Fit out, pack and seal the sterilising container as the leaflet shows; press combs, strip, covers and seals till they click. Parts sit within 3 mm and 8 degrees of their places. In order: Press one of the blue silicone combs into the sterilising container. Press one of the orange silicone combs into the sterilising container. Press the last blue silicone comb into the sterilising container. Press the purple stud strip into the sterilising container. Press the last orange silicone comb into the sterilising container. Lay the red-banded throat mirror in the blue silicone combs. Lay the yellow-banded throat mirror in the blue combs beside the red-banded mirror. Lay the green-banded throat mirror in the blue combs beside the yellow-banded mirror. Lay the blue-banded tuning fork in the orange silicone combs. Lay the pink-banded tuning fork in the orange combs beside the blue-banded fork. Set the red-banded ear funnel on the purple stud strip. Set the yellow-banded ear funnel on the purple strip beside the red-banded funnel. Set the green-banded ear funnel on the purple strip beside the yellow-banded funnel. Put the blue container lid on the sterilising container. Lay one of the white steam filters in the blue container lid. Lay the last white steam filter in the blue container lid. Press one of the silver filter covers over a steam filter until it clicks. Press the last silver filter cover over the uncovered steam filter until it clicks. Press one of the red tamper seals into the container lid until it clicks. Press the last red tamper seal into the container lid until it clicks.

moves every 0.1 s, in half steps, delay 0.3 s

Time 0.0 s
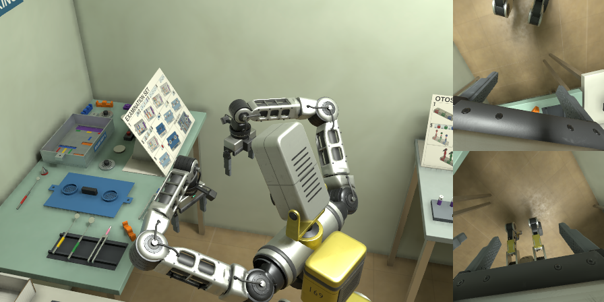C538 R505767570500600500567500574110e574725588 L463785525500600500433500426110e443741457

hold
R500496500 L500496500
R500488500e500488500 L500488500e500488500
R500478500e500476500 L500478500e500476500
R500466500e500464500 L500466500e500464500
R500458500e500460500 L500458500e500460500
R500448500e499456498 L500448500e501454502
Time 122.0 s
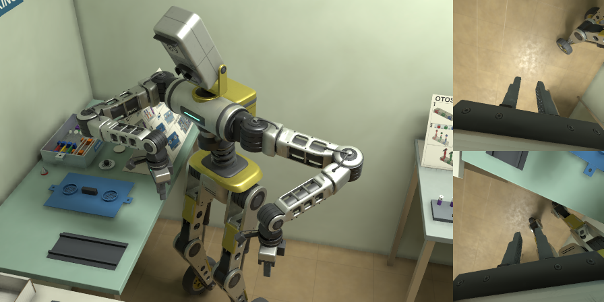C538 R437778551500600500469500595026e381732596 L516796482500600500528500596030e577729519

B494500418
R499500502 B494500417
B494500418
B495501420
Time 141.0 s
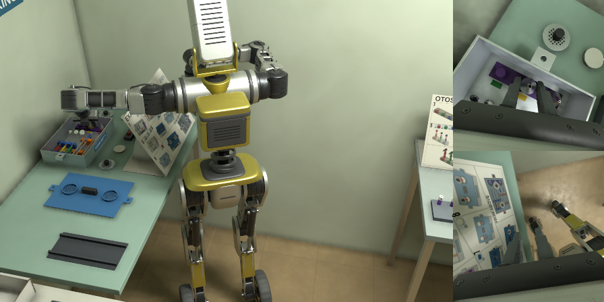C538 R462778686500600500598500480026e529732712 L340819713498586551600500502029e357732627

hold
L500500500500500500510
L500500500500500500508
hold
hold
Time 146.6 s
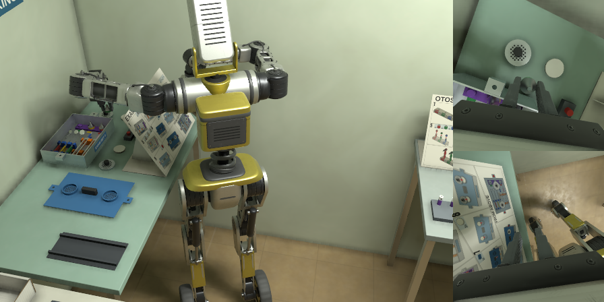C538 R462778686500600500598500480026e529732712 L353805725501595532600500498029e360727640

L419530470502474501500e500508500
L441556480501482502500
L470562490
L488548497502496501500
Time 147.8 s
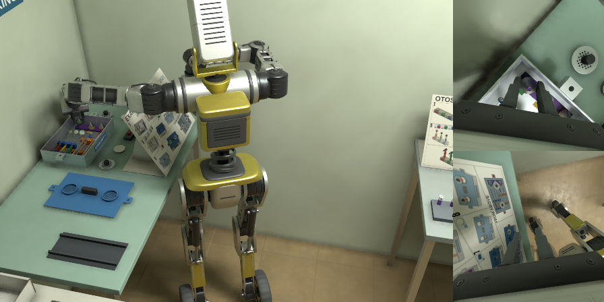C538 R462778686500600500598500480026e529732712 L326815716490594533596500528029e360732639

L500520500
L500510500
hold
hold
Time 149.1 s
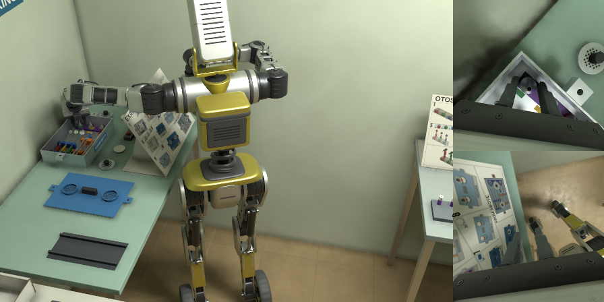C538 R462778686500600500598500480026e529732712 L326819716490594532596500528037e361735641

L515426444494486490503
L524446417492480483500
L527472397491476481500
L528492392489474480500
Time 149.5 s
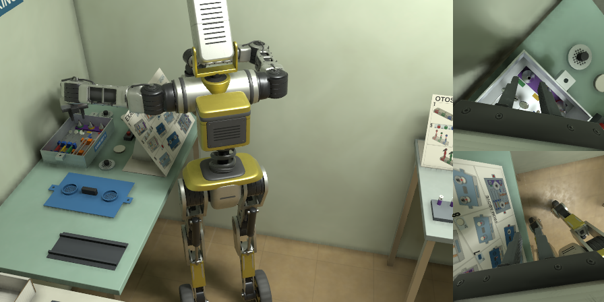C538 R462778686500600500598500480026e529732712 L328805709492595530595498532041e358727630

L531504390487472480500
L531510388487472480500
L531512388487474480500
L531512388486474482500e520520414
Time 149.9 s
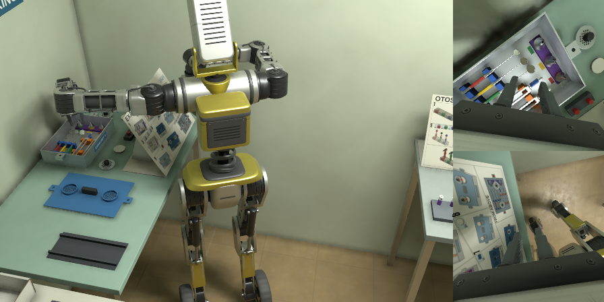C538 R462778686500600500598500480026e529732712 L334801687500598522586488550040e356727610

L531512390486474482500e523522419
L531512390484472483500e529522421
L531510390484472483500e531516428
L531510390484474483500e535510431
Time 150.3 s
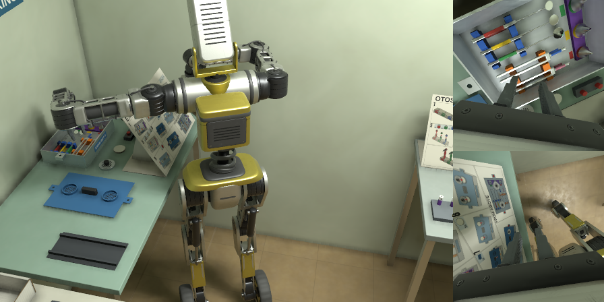C538 R462778686500600500598500480026e529732712 L340804664510599514572483567040e360731591

L529510390483474485500e538506433
L529510390481474487500e542500434
L531510390481474487500e542498441
L531510390481474487500e546494442
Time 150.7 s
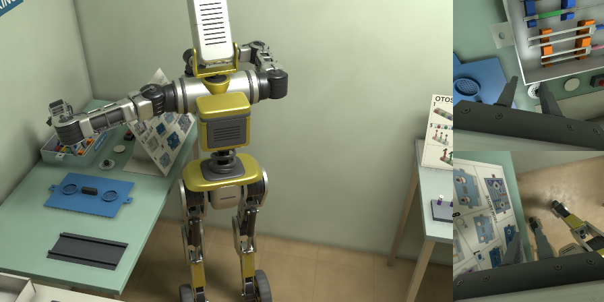C538 R462778686500600500598500480026e529732712 L347806640519598505555485582040e368733575

L530510392480474489500e544492450
L527508397482476489500e543488455
L522508415484480492500e533488467
L516510438487486493500e522490479
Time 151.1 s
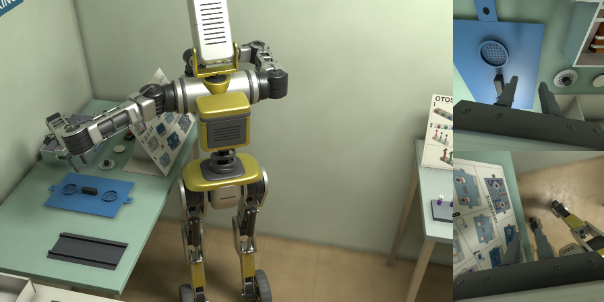C538 R462778686500600500598500480026e529732712 L353808617527596496537493593040e377732563

L512510464493492496500e511494490
L504504485496496499500e505498495
hold
hold
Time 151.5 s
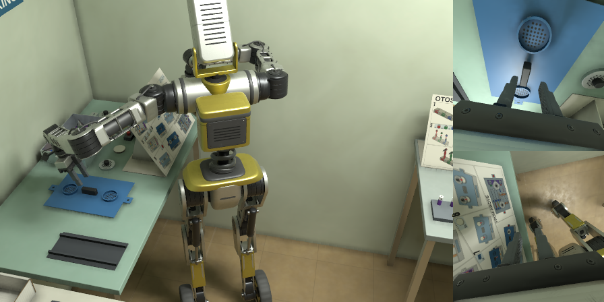C538 R462778686500600500598500480026e529732712 L357810603533594491526500597040e383731558

hold
hold
L506516500
L513532497
L518542496
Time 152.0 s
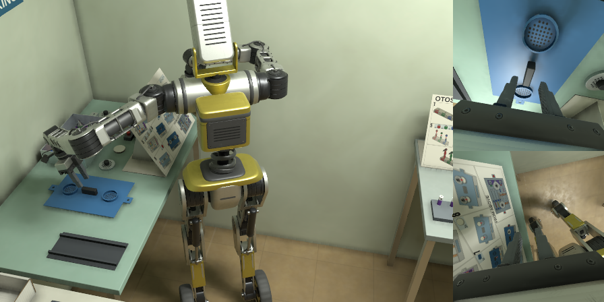C538 R462778686500600500598500480026e529732712 L357810603533594491526500597040e383730558

L519544497e502518501
L515538498e505516497
L509528496e499510502
L504514499
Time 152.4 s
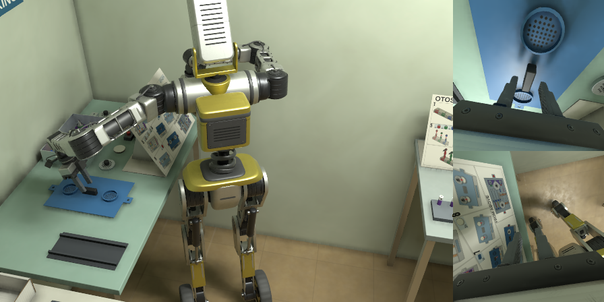C538 R462778686500600500598500480026e529732712 L360818602533594491526500597040e383732558

L502504501
L500500500502500501500
L500500500502500501460
hold
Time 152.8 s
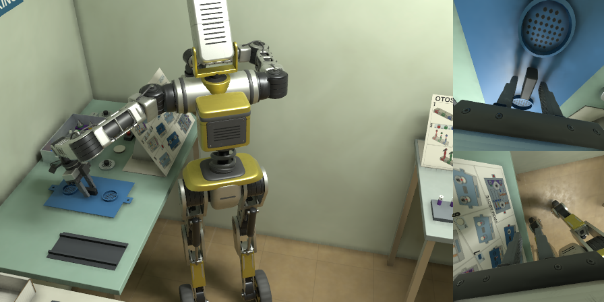C538 R462778686500600500598500480026e529732712 L362822602533594491526500597040e383734558

hold
hold
hold
hold
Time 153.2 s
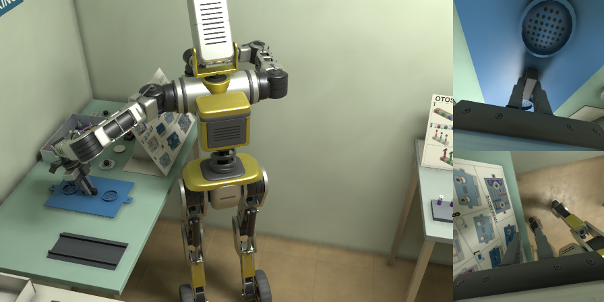C538 R462778686500600500598500480026e529732712 L362822602533594492526500597018e383734558

L499480502
L499458504500502500500
L494436515500510500500
L488422532501518502500e495486503
L478426558505530505500
L471442577506542508500
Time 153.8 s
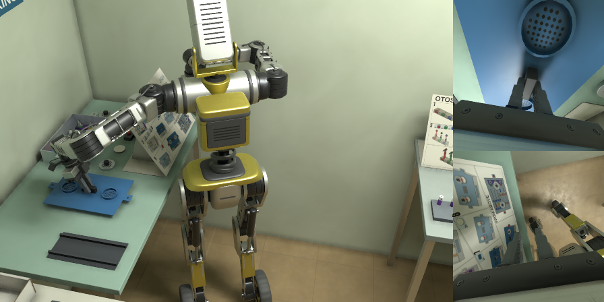C538 R462778686500600500598500480026e529732712 L361816602532594491527500596018e384731557

L466464590504550507500e438500562
L464478598504552507500e435504574
L463488602505554505500e436504585
L463492602503556505500e441500592
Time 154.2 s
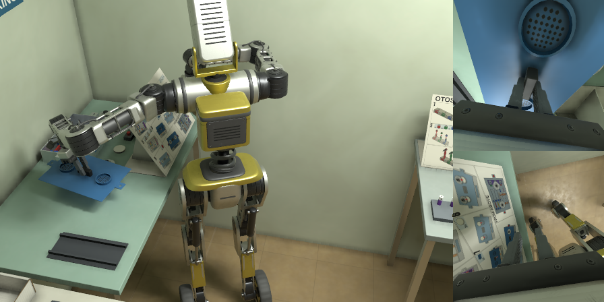C538 R462778686500600500598500480026e529732712 L357802615526596487550499586018e375729565

L461494601500556506500
L461494601498556506500
L463492602497556503500
L463492602495556503500
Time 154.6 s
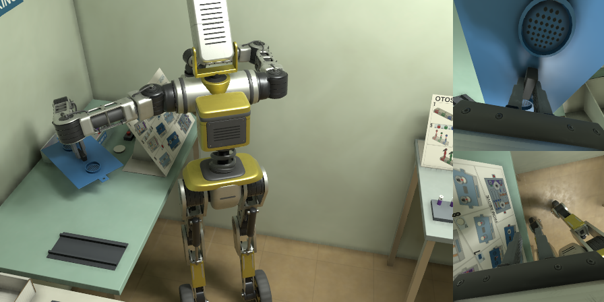C538 R462778686500600500598500480026e529732712 L349800637515597480581499559018e363729585

L463492602493554502500
L463494602491554502500
L464494598492552500500
L467494588492548500500e509496608
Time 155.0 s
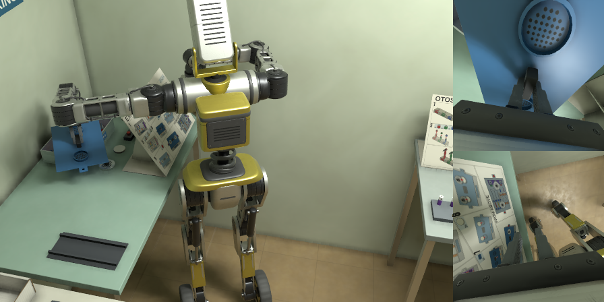C538 R462778686500600500598500480026e529732712 L340800658503596473598503521018e356728609

L474500568494538500500e511494584
L482508545496524501500
L488508522496512499500
L496502509
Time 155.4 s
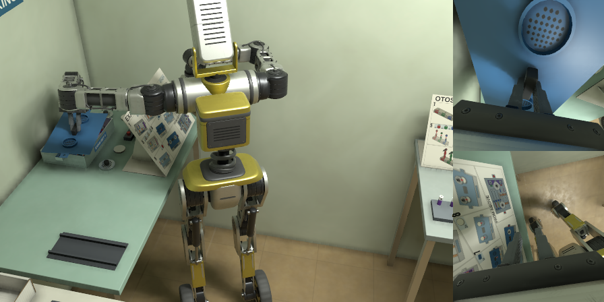C538 R462778686500600500598500480026e529732712 L333799678493594467599502484018e358728631

hold
hold
hold
hold
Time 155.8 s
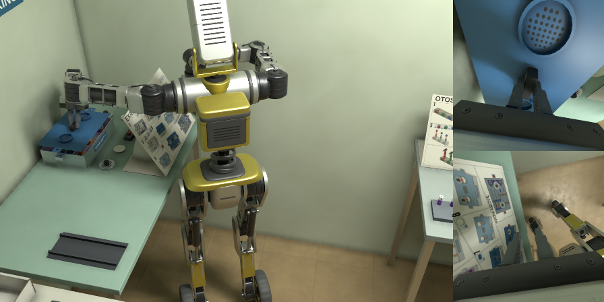C538 R462778686500600500598500480026e529732712 L331801683491594466597501476018e359728636

L501510498501502502500
L501522498
L499522498
L499514502
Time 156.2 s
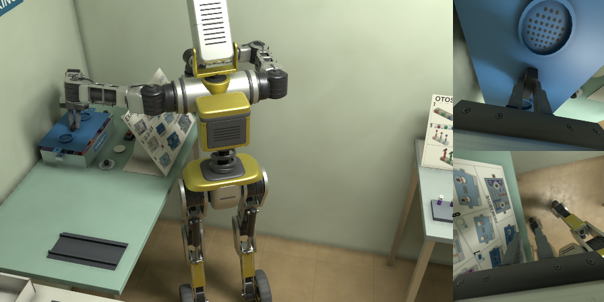C538 R462778686500600500598500480026e529732712 L331802683490594467597502475018e359729636

L505506503
L511502505
L513500507
L511500507
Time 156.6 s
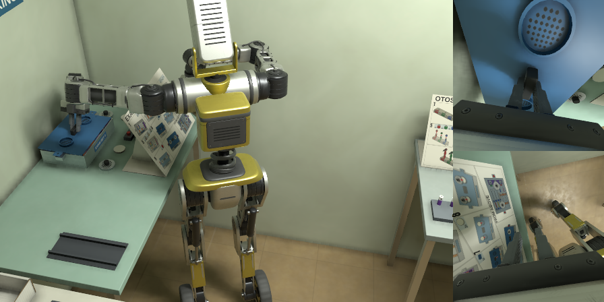C538 R462778686500600500598500480026e529732712 L332806683489594466597502475018e359730637

L507500504502500499500
L505502503
L503504503501500496500
L503504503501500496500
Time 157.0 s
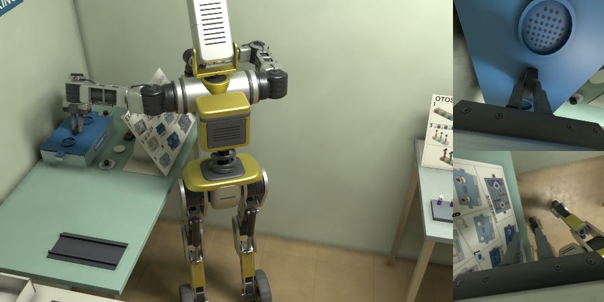C538 R462778686500600500598500480026e529732712 L333806683489594467597502476018e359730637

L501504502
L498506499
hold
hold
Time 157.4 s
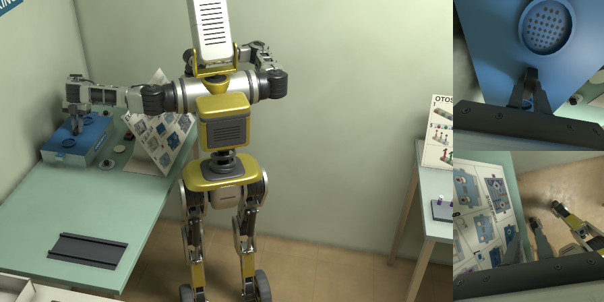C538 R462778686500600500598500480026e529732712 L333807683491594467597501476018e359731637

hold
L498502499
L500498500
hold
L498500499500500500512
hold
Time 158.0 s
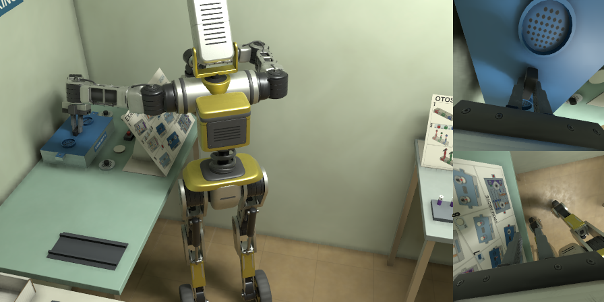C538 R462778686500600500598500480026e529732712 L333807683492594467597500476018e360731637

hold
hold
L500496500
L503476503502500501500
L510456511504500501500
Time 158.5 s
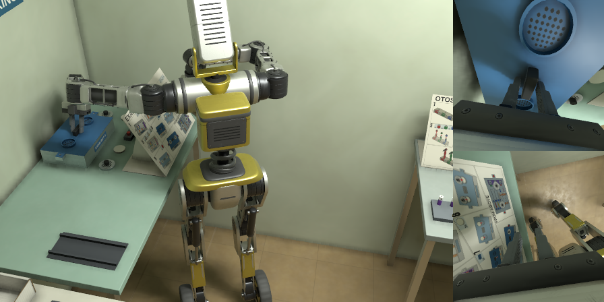C538 R462778686500600500598500480026e529732712 L333807683492594467597500476030e360731637

L534458538512496501500
L558474569523490500540
L572498587529488499500
L575516592530488497500
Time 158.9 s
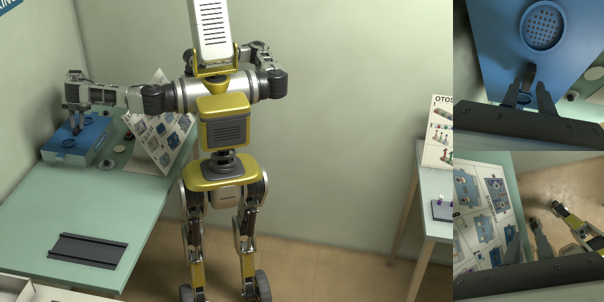C538 R462778686500600500598500480026e529732712 L336800687492595471597501477030e359728636

L577526593530488495500
L579526593532488496500
L580526591532486496500
L576526590530486495500e517512538
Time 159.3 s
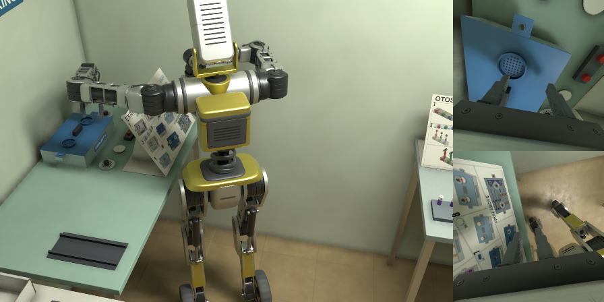C538 R462778686500600500598500480026e529732712 L351802706495600491599504486070e361729641

L572524589530488495500e520508542
L567522582528490495500e520514540
L552524561522492495500
L534524538513494497500
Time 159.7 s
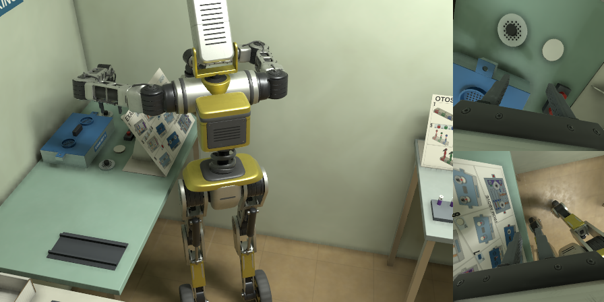C538 R462778686500600500598500480026e529732712 L368808725497599513600503497070e364732649

L514514518507498498500
hold
hold
hold
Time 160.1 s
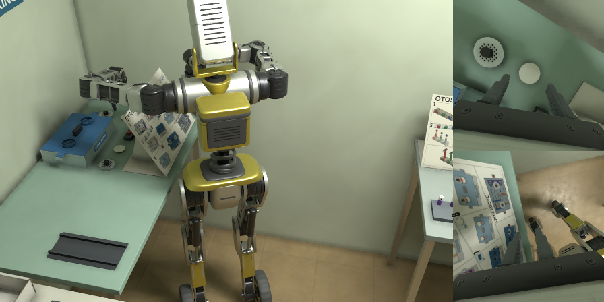C538 R462778686500600500598500480026e529732712 L376812734499597524600501501070e367735654

L499516504
L499532510
L501544513
L501546513
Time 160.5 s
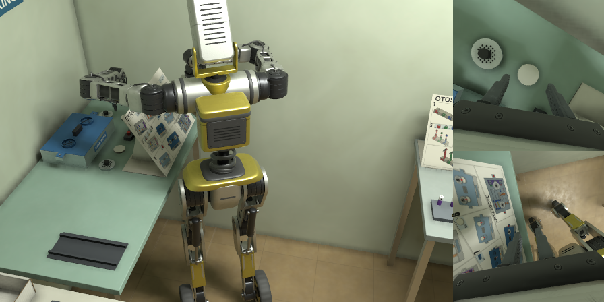C538 R462778686500600500598500480026e529732712 L376813735499597524600500501070e368736654

L499540510
L500528508
L499514504
hold
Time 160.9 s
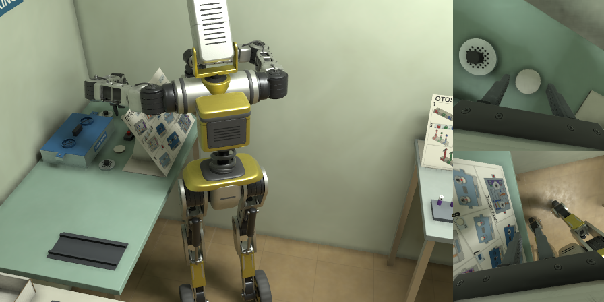C538 R462778686500600500598500480026e529732712 L376822737500597524600500501070e371741658

hold
L500500500500500500478
hold
hold
hold
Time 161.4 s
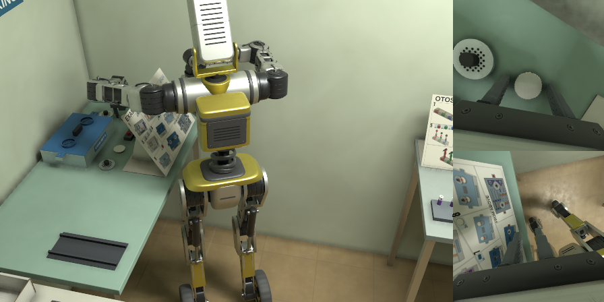C538 R462778686500600500598500480026e529732712 L375824738500597524600500501070e372742659

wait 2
L500480500
L499456498
L491430487500498500500
L484416475
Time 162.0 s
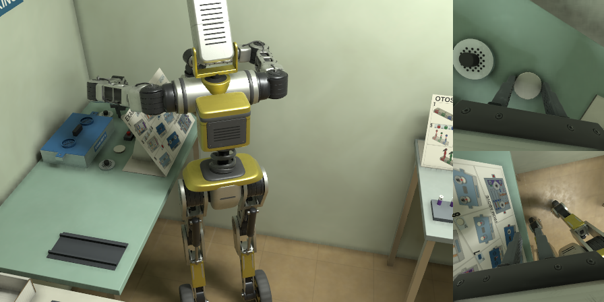C538 R462778686500600500598500480026e529732712 L376824738500597524600500501050e371741658

L470416455498496499500
L458428437498492499500
L449450420498490499500
L444468413496490499500
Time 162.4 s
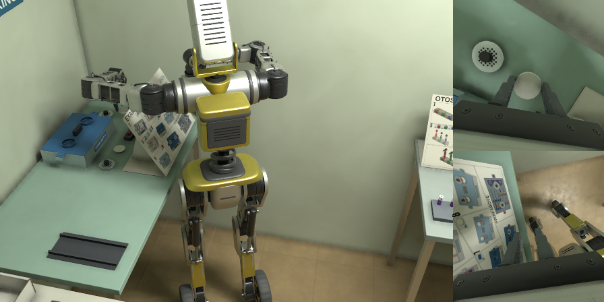C538 R462778686500600500598500480026e529732712 L373809734499597524600500502050e365733650

L439482408496492499500
L438490405496492499500
L439496403496490499500
L438498405496490499500
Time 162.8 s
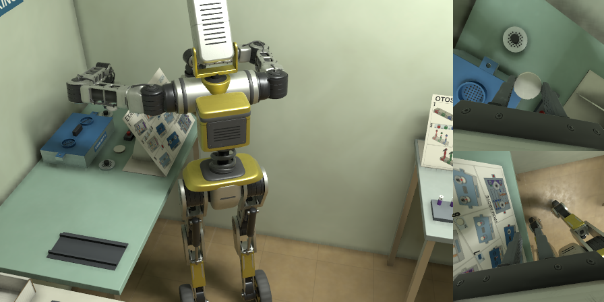C538 R462778686500600500598500480026e529732712 L362799717498597522600500509050e358729632

L438498405498490499500
L439498403498490499500
L439498403496490499500
L438498405496490499500
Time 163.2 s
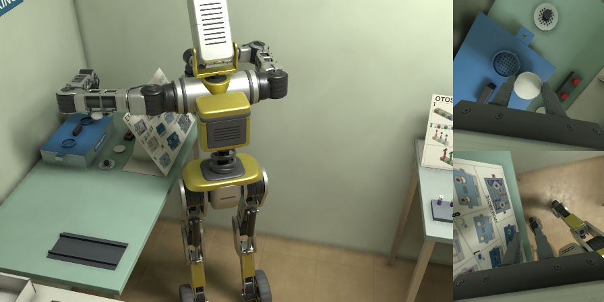C538 R462778686500600500598500480026e529732712 L349798697497598520599500516050e356728613

L439500410498490499500
L444504415498490501500
Re501500498 L459512436498492501500e510504461
L473520460
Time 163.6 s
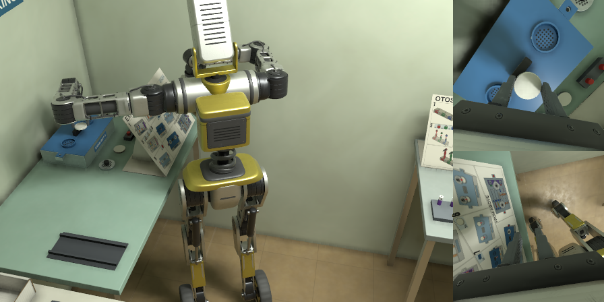C538 R462778686500600500598500480026e529732712 L336797677496598519597500523050e358727597

L486516482
L496510493498498499500
hold
L500500500
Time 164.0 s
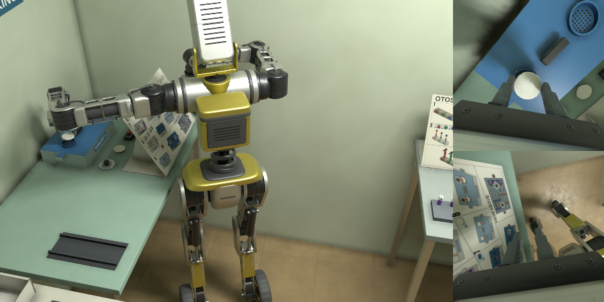C538 R462778686500600500598500480026e529732712 L328800665495598518596500527050e360728591

hold
hold
L502510501500502500500
L504518501
L502520501
